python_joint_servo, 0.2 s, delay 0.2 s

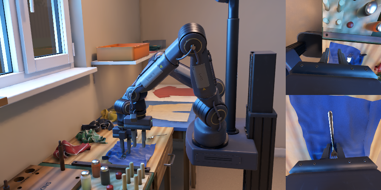R joints -34 71 8 72 -29 54 -32, 459 142 777, 0 0 -100, -100 0 0, 20. L joints 35 13 28 123 -35 48 -74, 348 291 882, 0 0 -100, 100 0 0, 28. Torso joints 467. Base. Camera 41 1355 1353, 25 -94 -23, -97 -25 -4
right.servo_j([-0.592, 1.232, 0.138, 1.258, -0.510, 0.947, -0.554])
right.gripper.move(0.020)
left.servo_j([0.615, 0.224, 0.482, 2.142, -0.614, 0.846, -1.287])
left.gripper.move(0.028)
torso.move(0.467)
base.move(0.000, 0.000, 0.000)

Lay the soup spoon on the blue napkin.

right.servo_j([-0.592, 1.193, 0.150, 1.267, -0.506, 0.981, -0.576])
